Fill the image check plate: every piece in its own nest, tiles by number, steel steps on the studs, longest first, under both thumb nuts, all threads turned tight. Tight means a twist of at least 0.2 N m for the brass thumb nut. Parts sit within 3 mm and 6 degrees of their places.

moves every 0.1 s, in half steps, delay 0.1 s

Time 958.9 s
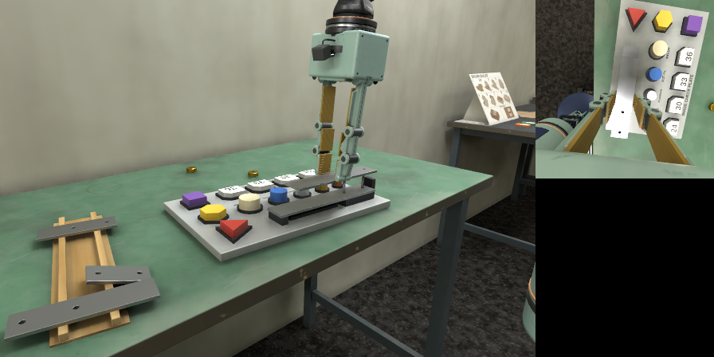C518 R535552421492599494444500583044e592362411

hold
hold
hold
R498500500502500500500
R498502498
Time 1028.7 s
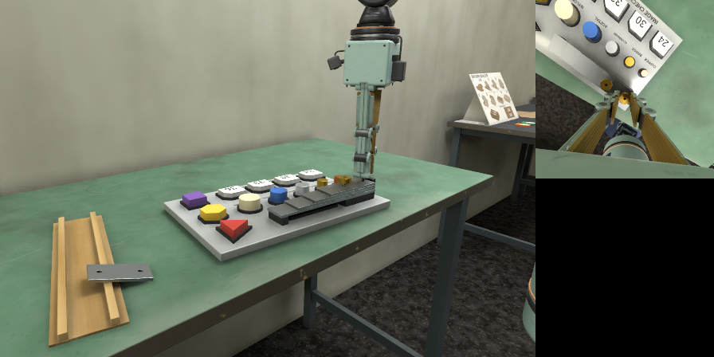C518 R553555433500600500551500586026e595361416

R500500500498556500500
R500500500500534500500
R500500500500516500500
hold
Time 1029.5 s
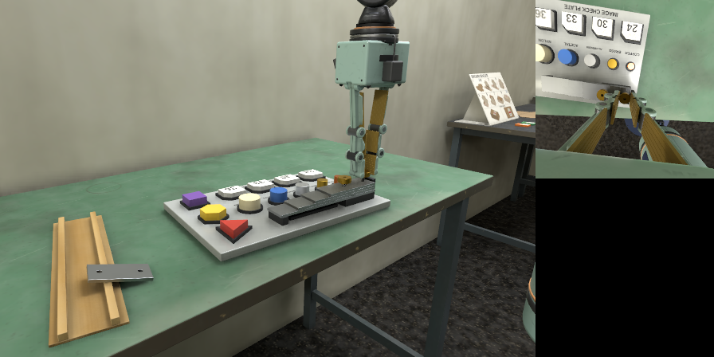C518 R553555433500600500583500556026e595361416

hold
hold
hold
R502500498
R508500486
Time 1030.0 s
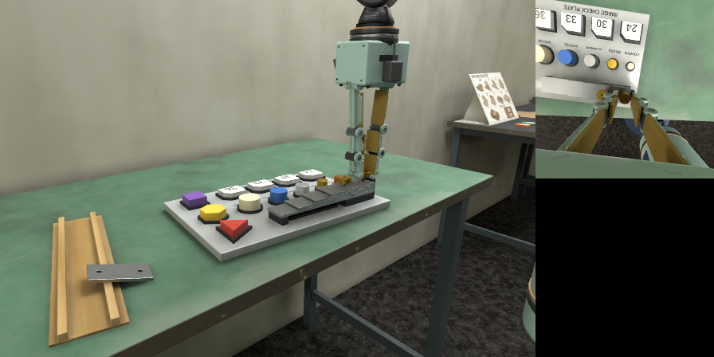C518 R553555433500600500583500555033e595361416

R514500479
R515500485
R512500500
R499500516500500500500
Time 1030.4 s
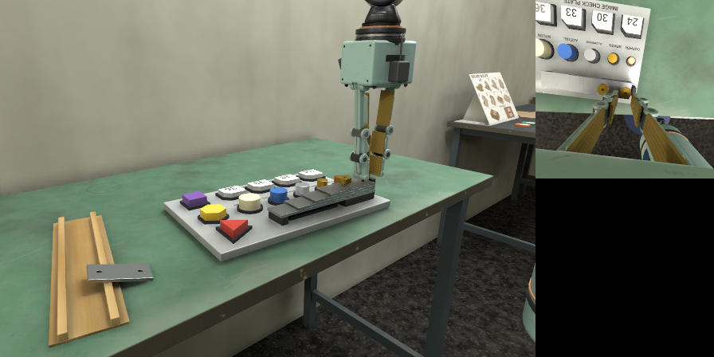C518 R555555430500600500583500555033e596360414

R487500527
R480500534
R480500532
R481500516
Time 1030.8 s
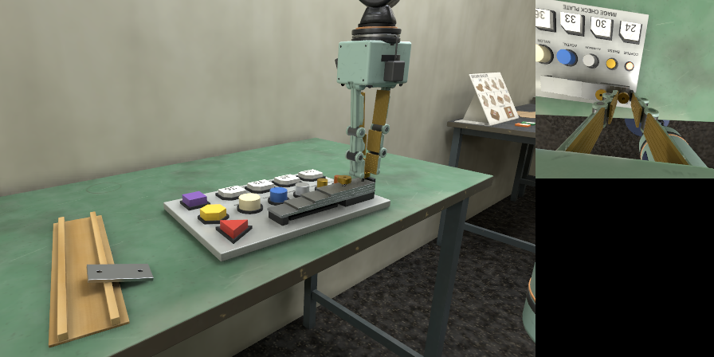C518 R553555434500600500583500555034e596361417

R483500497
R496500480
R511500473
R518500466
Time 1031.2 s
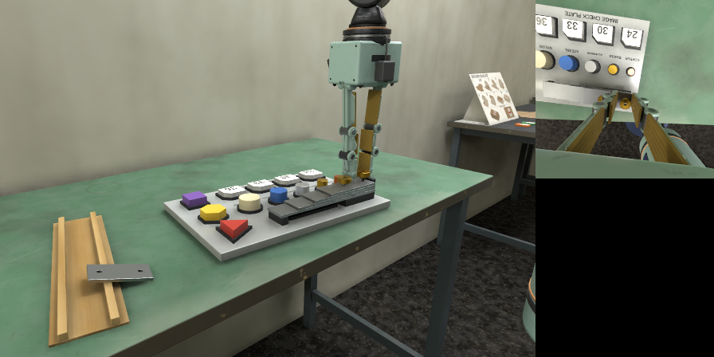C518 R551555435501600500583499555034e594362417

R518500468
R517500485
R517500503
R504500520
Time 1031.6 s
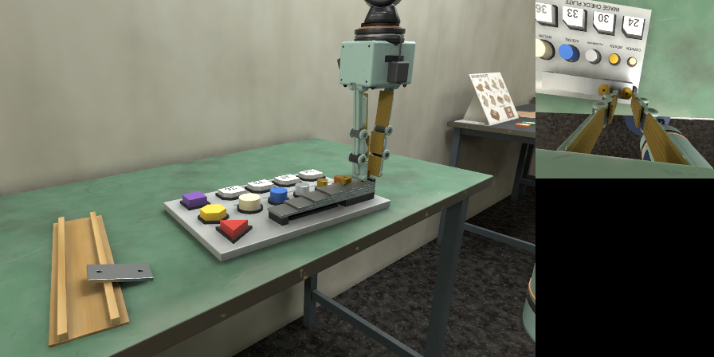C518 R555555430500600501583500555033e596360414

R489500527
R482500532
R481502530
R481502516
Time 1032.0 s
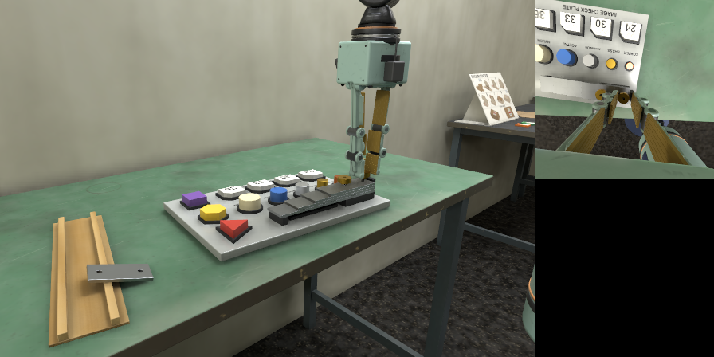C518 R553555434500600500583500555034e595361417

R483500497
R496500480
R511500473
R518500468
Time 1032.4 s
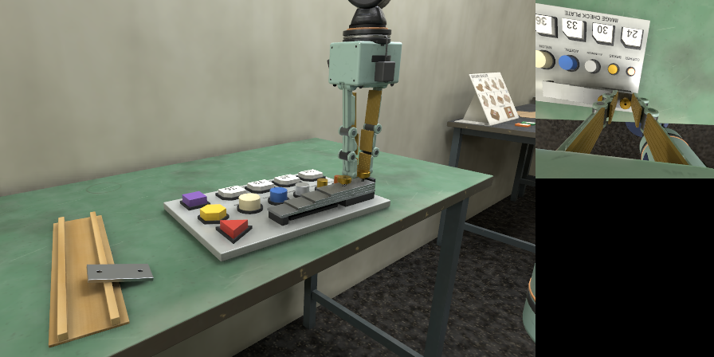C518 R551555435501600500583499555034e594362417

R518500468
R517500485
R516500501
R506500519
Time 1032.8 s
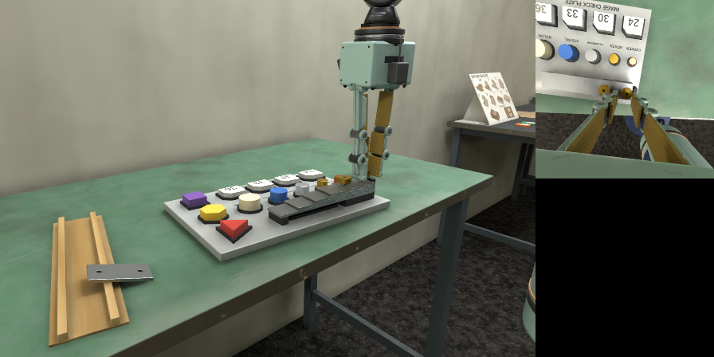C518 R555555430500600501583500555033e596361414

R489500529
R480500534
R479500530
R481500516
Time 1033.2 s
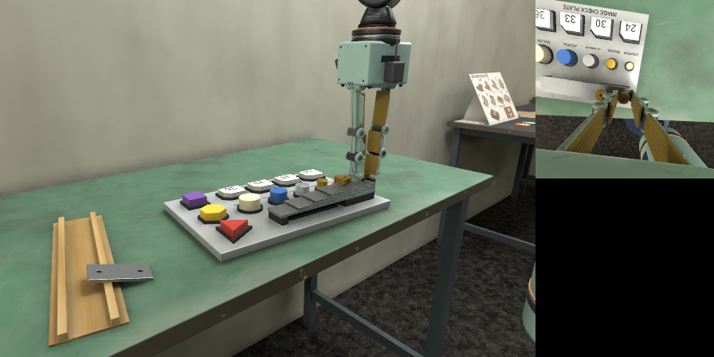C518 R553555434500600499583501556034e595361417

R485500497
R496500480
R511500471
R518500466
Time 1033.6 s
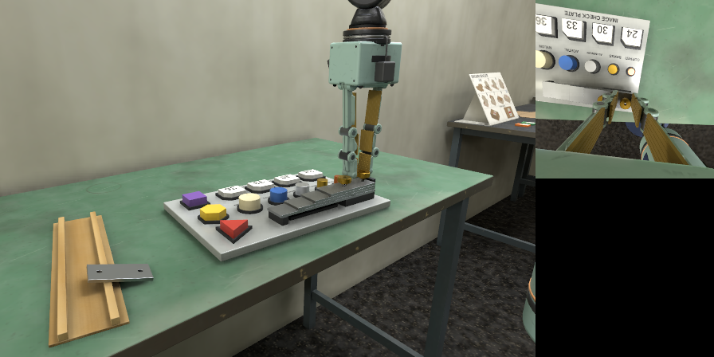C518 R551555435501600500583500555034e594362417

R518500468
R518500486
R517500503
R505500517
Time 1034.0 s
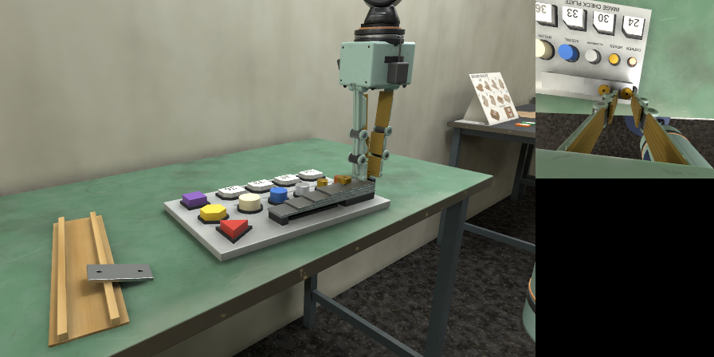C518 R555555430500600501583500555033e595361414

R489500527
R480502534
R480502532
R481502516
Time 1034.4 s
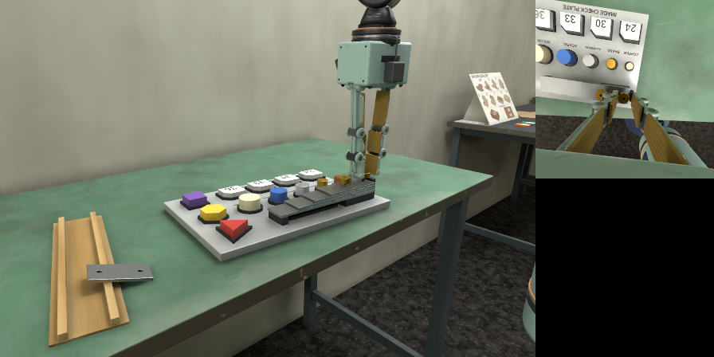C518 R553555434500600499583501555034e595361417

R485500497
R496500480
R511500471
R518500466
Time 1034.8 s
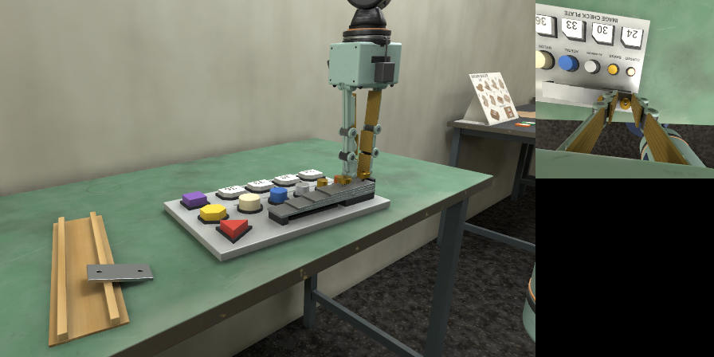C518 R551555435501600500583500555034e594362417

R520500468
R517500485
R518500501
hold
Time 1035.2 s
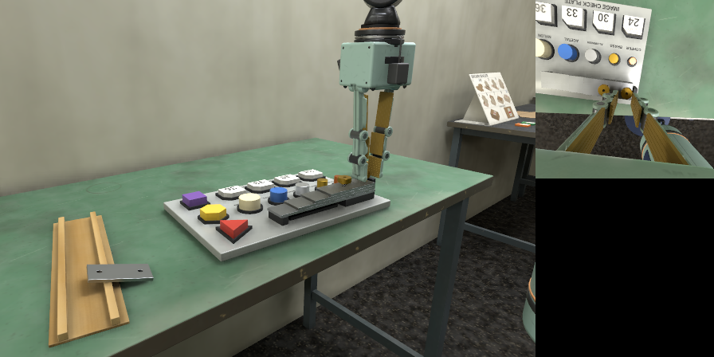C518 R555555430500600501583500555033e595361414

R505500503
hold
hold
R494500513
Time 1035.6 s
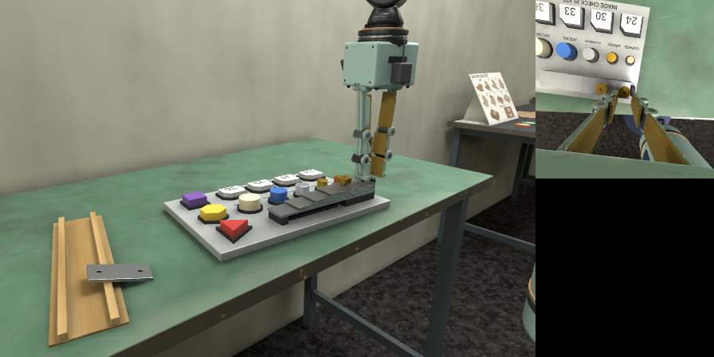C518 R556555430500600500583500555034e596360415

R485500527
R480500534
R481500530
R481500516
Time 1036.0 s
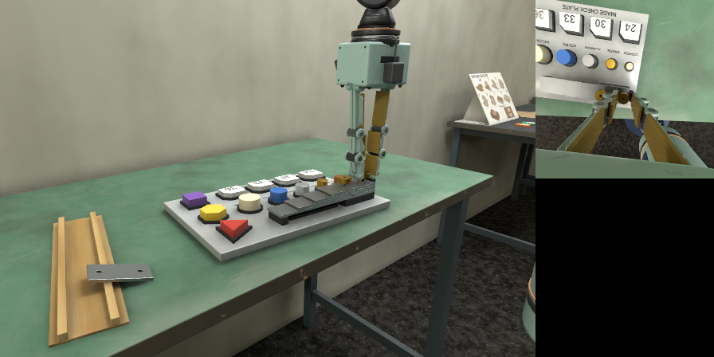C518 R553555434500600499583500555034e595361417

R483500497
R496500480
R511500473
R518500466
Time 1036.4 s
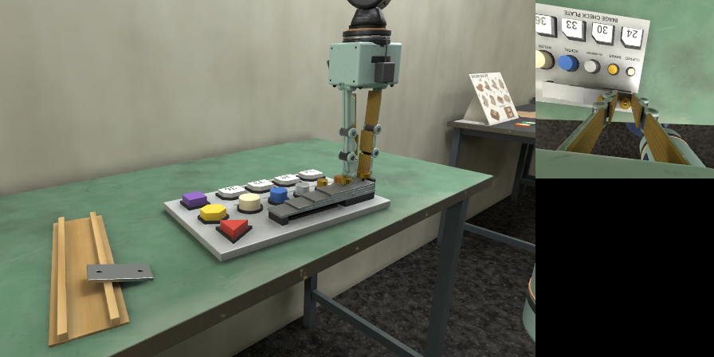C518 R551555435501600500583499555034e593362417

R520500468
R517500485
R516500501
R504500520
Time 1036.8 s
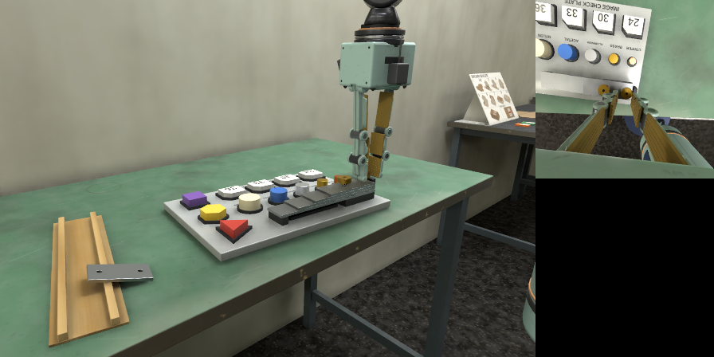C518 R555555430500600501583499555033e595361414

R489500529
R480502532
R481502530
R481502516
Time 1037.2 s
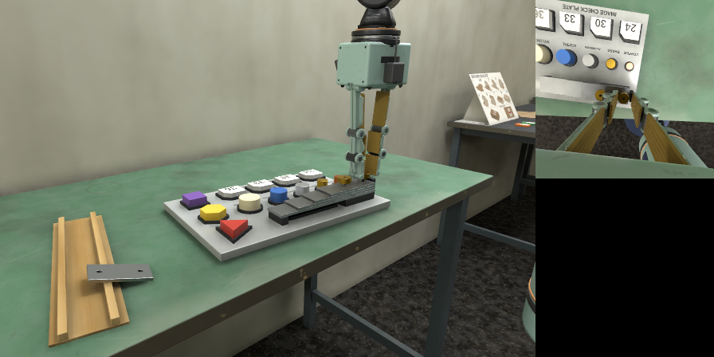C518 R553555434500600500583500555034e595362417

R483500497
R496500480
R511500473
R518500466
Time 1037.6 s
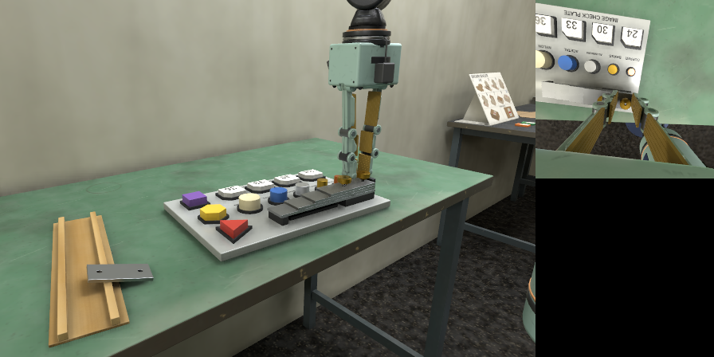C518 R551555435501600500583499555034e593362417

R520500468
R519500484
R516500501
R504500520
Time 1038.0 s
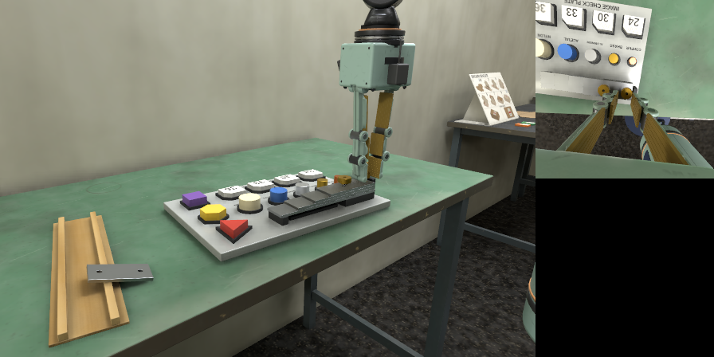C518 R555556430500600501583500555033e595361414

R487500529
R480500534
R481500530
R480500514
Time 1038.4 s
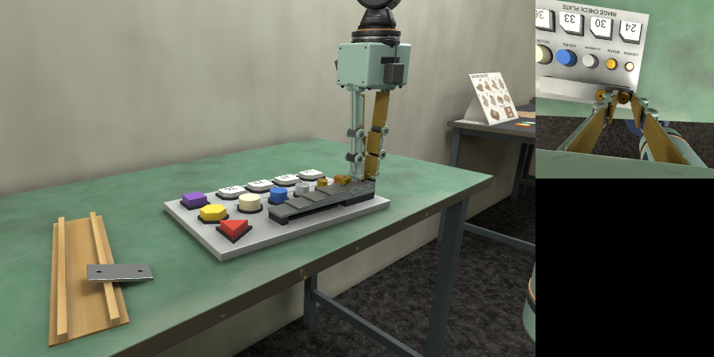C518 R553555434500600499583501555034e595362418

R483500497
R496500480
R511500473
R518500466
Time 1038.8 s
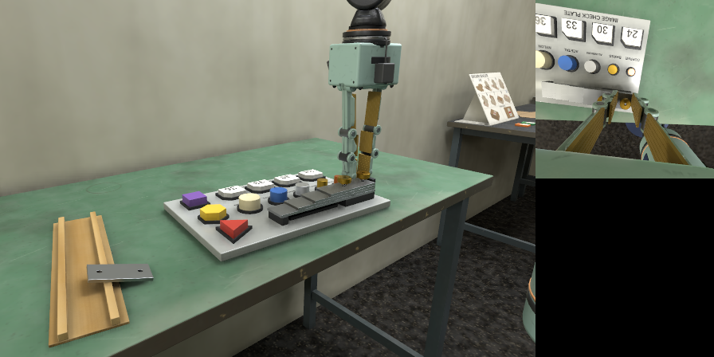C518 R551555435501600500583500555035e593362418

R520500468
R519500484
R516500501
R503500518
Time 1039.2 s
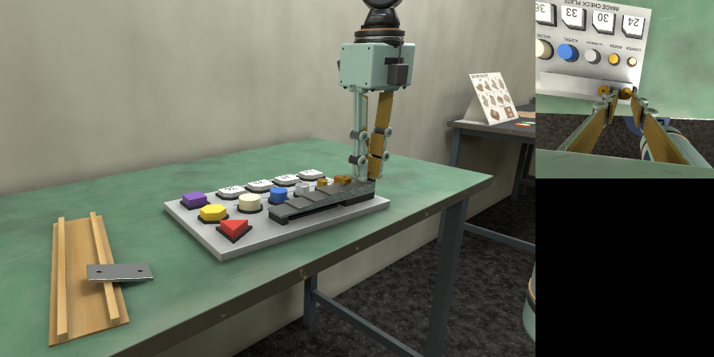C518 R555556430500600501583499555033e595361414

R487502529
R480502534
R480502534
R480500514
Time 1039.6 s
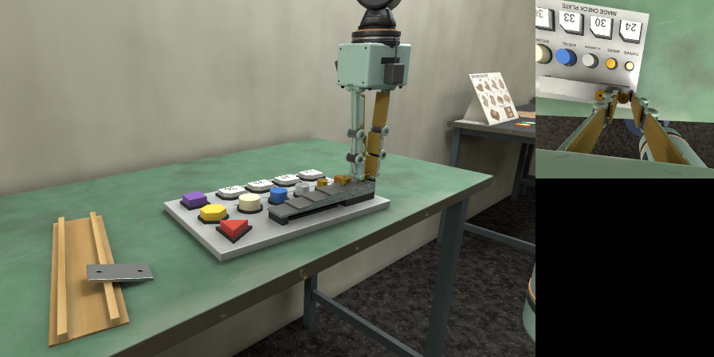C518 R553556434500600500583500556034e594362418

R482500499
R496500480
R511500473
R520500464
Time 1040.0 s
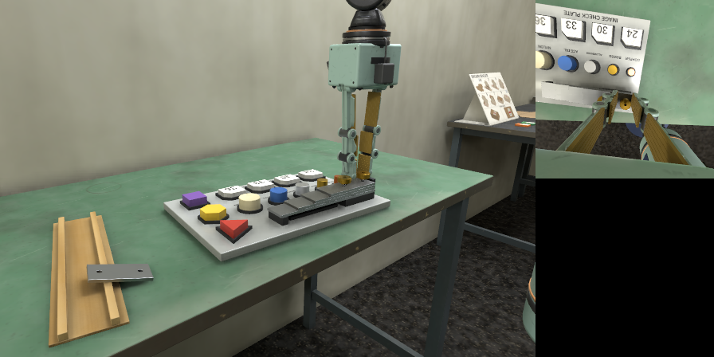C518 R551556435501600500583500555034e593362418

R520500468
R521500484
R518500501
R503500518
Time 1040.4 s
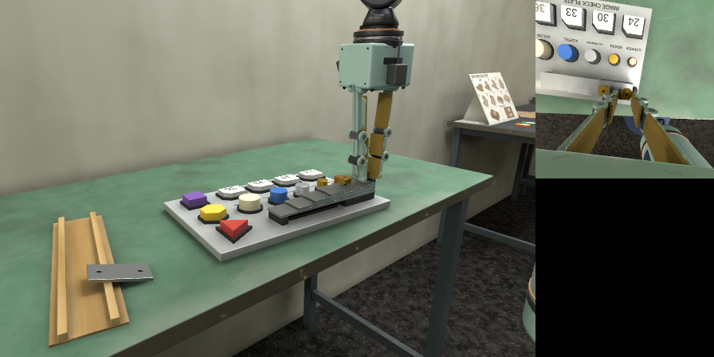C518 R555556430500600500583500555033e595361415

R487500527
R480502534
R480502532
R484502521
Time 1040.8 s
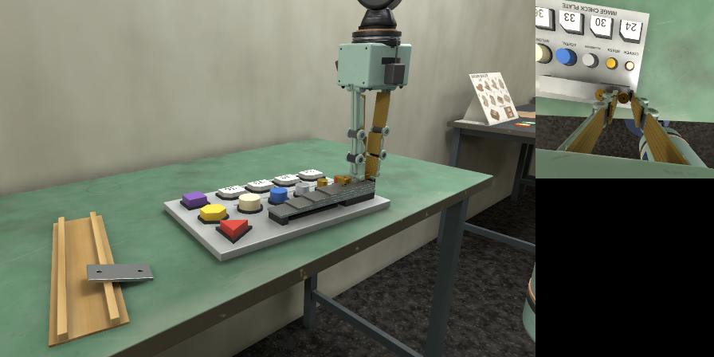C518 R553556434500600499583500556034e594362417

R491500504
R503500485
R512500475
R511500482
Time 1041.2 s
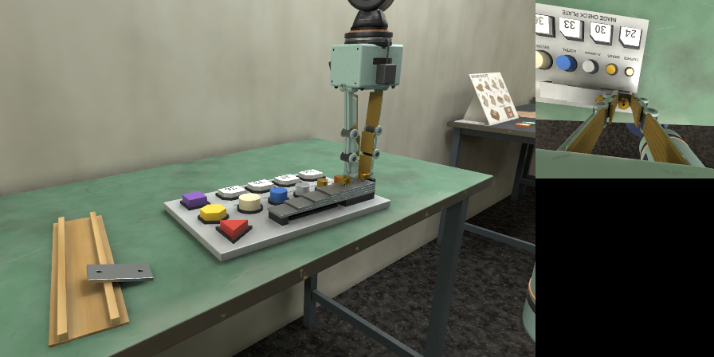C518 R552556435500600500583500555033e593362418

hold
R500500500
hold
R500500500500500500482
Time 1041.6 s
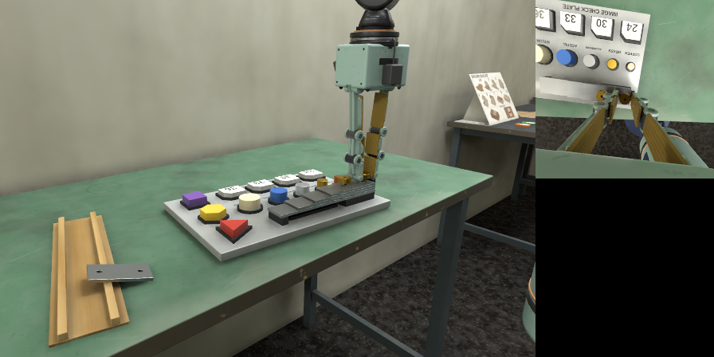C518 R553556433500600500583500555033e594362416

hold
hold
hold
hold
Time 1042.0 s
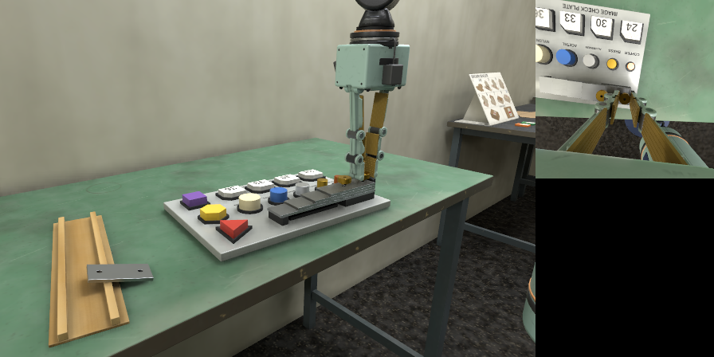C518 R553556433500600500583500555027e594362417

R500500500498510500500
R500500500498524500500
R500500500500544500500
R500500500502562500500
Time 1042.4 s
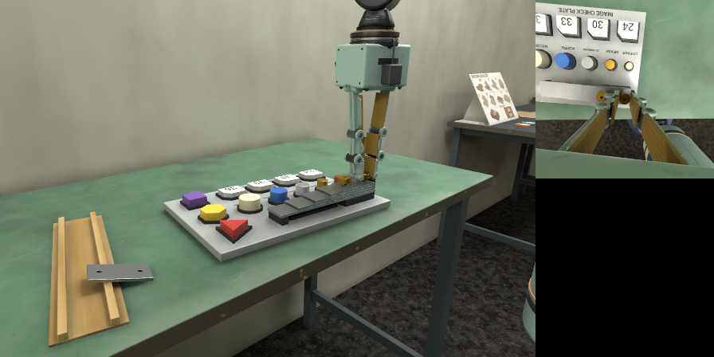C518 R553556433500600499587501548027e594362417

R500500500500572500500
R500500500500574502500
R500500500500574500500
R500500500500570498500
